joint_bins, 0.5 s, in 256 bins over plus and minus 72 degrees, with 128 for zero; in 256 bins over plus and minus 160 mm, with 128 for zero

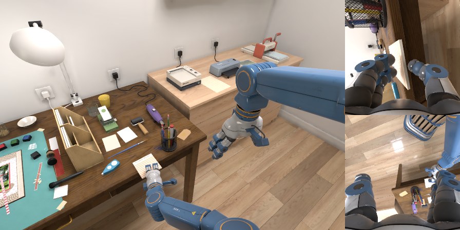R joints -12 27 8 91 -24 71 -86, 478 -100 327, 0 0 -100, -41 91 0, 115, tips 0 -72 116, 15 70 117, -15 70 117. L joints -57 112 -62 116 21 -38 75, 541 194 13, 83 34 -44, -39 -21 -90, 22, tips 0 22 115, 15 -22 117, -15 -22 117. Torso joints 151. Camera 65 16 748, 77 15 -62, 19 -98 0

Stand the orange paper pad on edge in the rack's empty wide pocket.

128 128 128 128 128 128 128 255 128 128 128 128 128 128 128 128 128 139 135 133 117 167 108 92 41 128 128 128 128 128 128 128 129 128 128
